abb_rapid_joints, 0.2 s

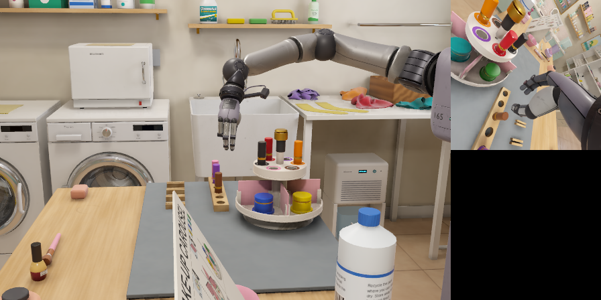R joints 115 53 49 73 -37 -52 -64, 574 -253 167, 4 -2 -100, 50 86 0, 31, tips 13 17 104, 20 61 105, 5 61 105, -8 34 55. Torso joints 833. Base. Camera 1023 927 486, -33 -91 -26, -94 34 1
MoveAbsJ [115.4,53.5,48.9,73.4,-37.0,-52.2,-63.6], vmax, fine, tool0;
g_MoveTo 31.4;
Set_thumb [12.7,17.2,104.2];
Set_index [19.9,61.0,105.3];
Set_middle [5.1,61.4,105.2];
Set_ring [-8.3,33.8,55.3];
Set_torso [832.7];
Set_base [0.0,0.0,0.0];

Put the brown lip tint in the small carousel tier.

MoveAbsJ [103.7,48.4,52.8,56.9,-29.8,-57.2,-74.0], vmax, fine, tool0;
g_MoveTo 31.6;
Set_thumb [12.9,17.0,104.2];
Set_index [19.9,60.6,105.3];
Set_middle [5.0,60.8,105.2];
Set_ring [-8.3,34.0,55.1];
Set_base [0.0,-0.1,0.0];
